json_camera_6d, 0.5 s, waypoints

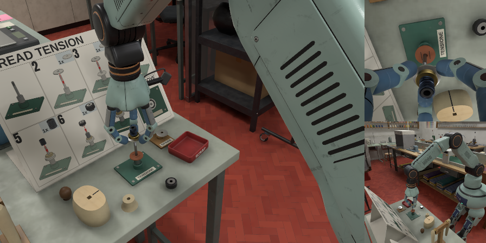R -109 29 692, 1 81 59, 6 58 -81, 26, tips 0 -19 147, 19 11 147, -19 11 146. Base. Camera 527, -1 -82 -58
{"arm": {"position": [-0.109, 0.029, 0.692], "rotation": [0.998, -0.046, 0.045, 0.063, 0.584, -0.809], "gripper": 0.026, "thumb": [0.000, -0.019, 0.147], "index": [0.019, 0.011, 0.147], "middle": [-0.019, 0.011, 0.146]}, "base": [0.000, 0.000, 0.000]}

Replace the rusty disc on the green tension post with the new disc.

{"arm": {"position": [-0.058, 0.044, 0.658], "rotation": [0.999, -0.029, 0.018, 0.031, 0.582, -0.812], "gripper": 0.011, "thumb": [0.000, -0.011, 0.144], "index": [0.011, 0.006, 0.143], "middle": [-0.011, 0.007, 0.143]}, "base": [0.000, 0.000, 0.000]}
